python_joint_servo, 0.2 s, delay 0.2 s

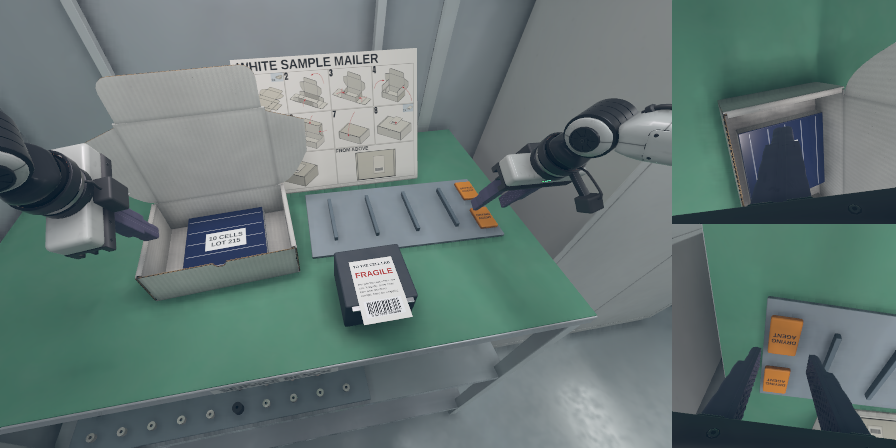R joints 97 52 -114 84 86 -50 26, 618 -332 922, 41 7 -91, -15 99 1, 54. L joints 102 71 -104 123 70 -71 -19, 477 312 988, 42 2 -91, 88 26 41, 0. Torso joints 404. Base. Head 0 48. Camera 149 0 1372, 67 0 -74, 0 -100 0
right.servo_j([1.700, 0.911, -1.994, 1.462, 1.509, -0.864, 0.461])
right.gripper.move(0.054)
left.servo_j([1.775, 1.241, -1.822, 2.148, 1.228, -1.247, -0.329])
left.gripper.move(0.000)
torso.move(0.404)
base.move(0.000, 0.000, 0.000)
head.move(-0.001, 0.836)

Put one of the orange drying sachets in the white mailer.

right.servo_j([1.685, 0.897, -2.002, 1.462, 1.480, -0.856, 0.486])
left.servo_j([1.774, 1.240, -1.822, 2.147, 1.228, -1.247, -0.329])
